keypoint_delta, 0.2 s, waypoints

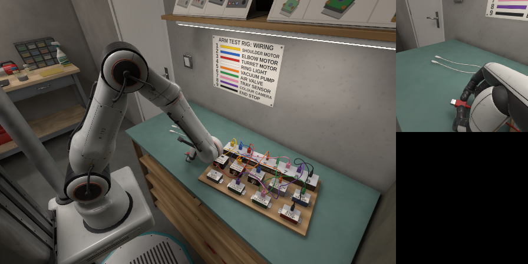R -90 701 734, -49 85 21, 33 -5 94, 2, tips 24 50 154, 26 82 156, 9 64 89, -14 60 79, -31 59 72. Base. Camera 731, -4 60 80, 100 7 0

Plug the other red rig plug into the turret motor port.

R515446494506501514507502504t502512495i502488494m500500500r500500500l501500500 B500500500
